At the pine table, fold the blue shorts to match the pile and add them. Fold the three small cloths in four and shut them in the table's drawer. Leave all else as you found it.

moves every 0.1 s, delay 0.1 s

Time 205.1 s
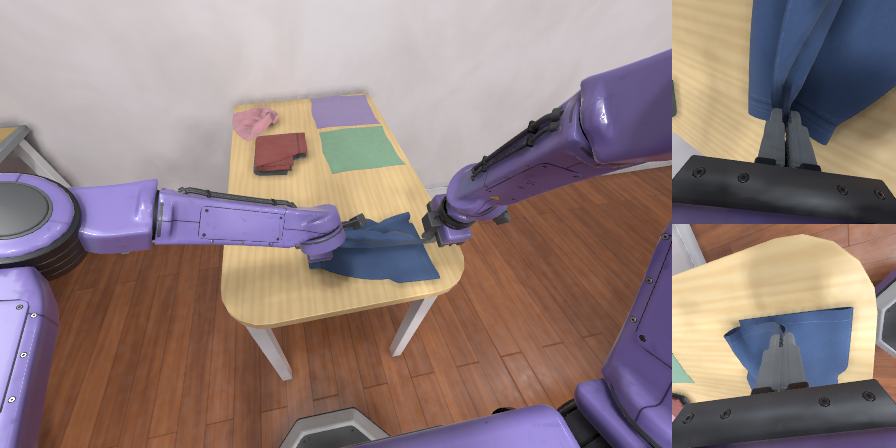C550 R555634347494595530516531406002e560513282 L489640349490585551516552416007e425556292 E490550

R502520489502501500500 L501507496508500501500
hold
hold
R500501499
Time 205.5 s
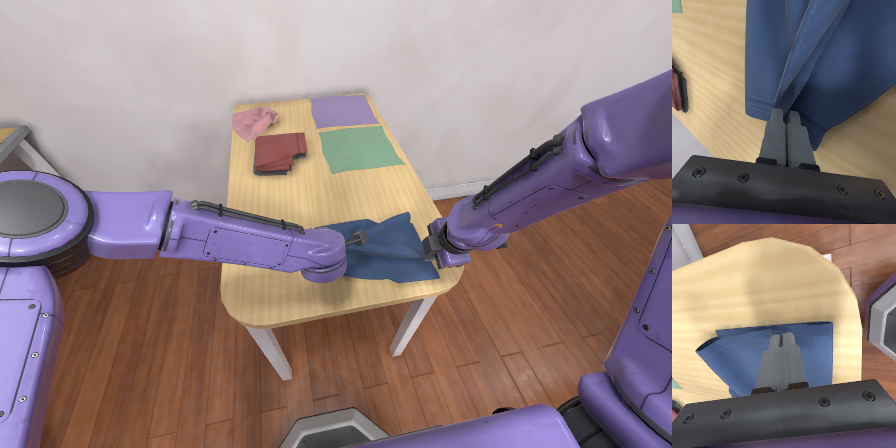C550 R556642342493594533515534407002e564515286 L489643347488579560515561422006e427556293 E490550

L500500499
hold
hold
hold
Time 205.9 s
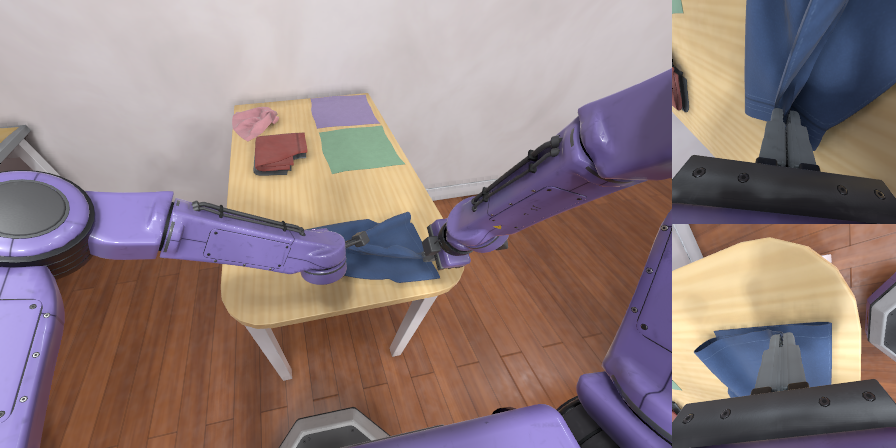C550 R556642342494594533515534407002e564516286 L489643347488579560515561423006e427556293 E490550

R501501496 L500501498
R503503492 L500502497
R504505488 L500503496
R505506487 L501503496
L500502497
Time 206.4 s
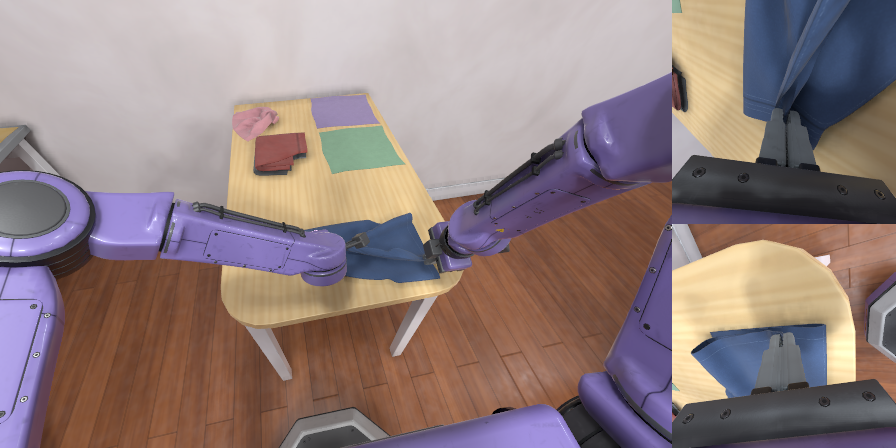C550 R557643340494594533515534407002e566516286 L489643346488579560515561423006e427556293 E490550

L500501498
hold
R500500499
hold
hold
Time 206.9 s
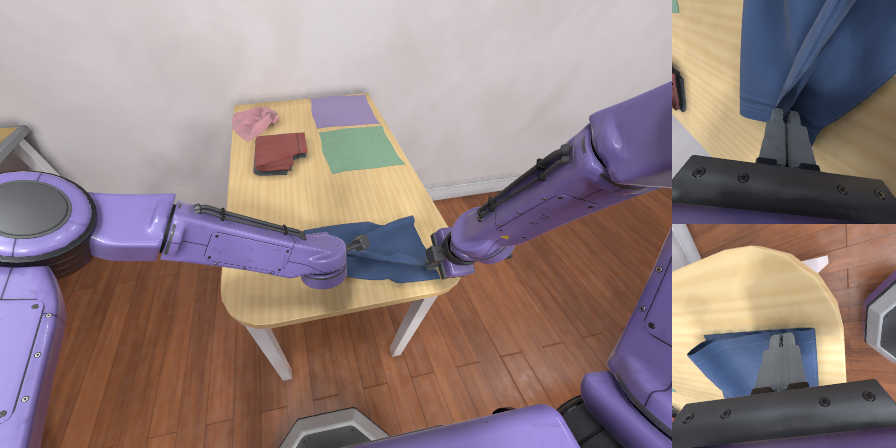C550 R558644338493594533515534407002e567516286 L490644346488579560515561423006e427556293 E490550

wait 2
R501500499499500500510 L500500499498500500505
R501500498497500499520 L500499498496500500516
R501500497496500499500 L500499497494500499500
R501500496496500499500 L501499497494500499500
